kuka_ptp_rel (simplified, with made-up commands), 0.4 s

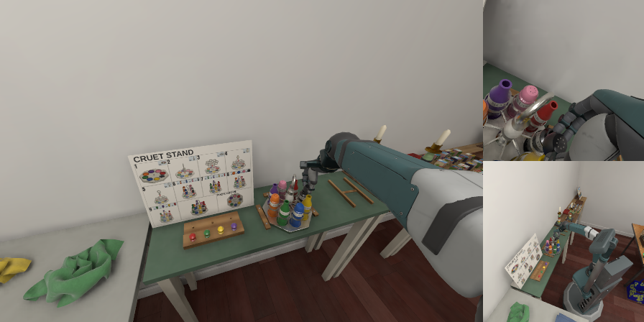R joints -21 5 98 47 0, 532 199 157, -10 -4 -99, 93 35 -11, 25, tips 15 26 124, 24 67 125, 6 66 126. Torso joints 399. Base. Camera 19 214 570, 74 38 -55, 46 -89 0

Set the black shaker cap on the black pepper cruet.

PTP_REL {A1 0.25, A2 4.92, A3 -2.01, A4 -2.68, A5 -0.21}
GRIP(10.2)
